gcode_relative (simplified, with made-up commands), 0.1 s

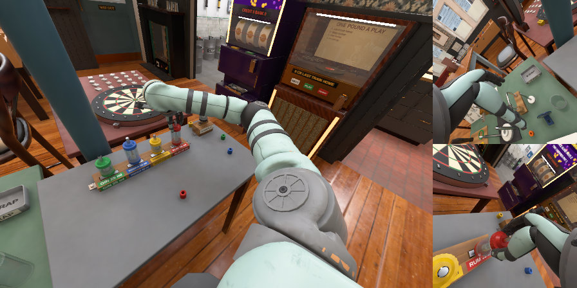R 537 -408 121, 0 -1 -100, 35 -94 1, 35, tips 12 15 105, 17 63 105, 4 62 105. L 516 205 284, 0 0 -100, -100 0 0, 81, tips 13 10 103, 18 -89 104, 3 -90 105. Base. Head -52 37. Camera 119 -69 514, 40 -63 -67, -78 -61 11

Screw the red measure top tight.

T1 G91 G1 X-0.3 Y0.3 Z0.4 A0.0 B0.0 C2.9 S36.4
T1 M100 (index) 0.1 0.9 0.2
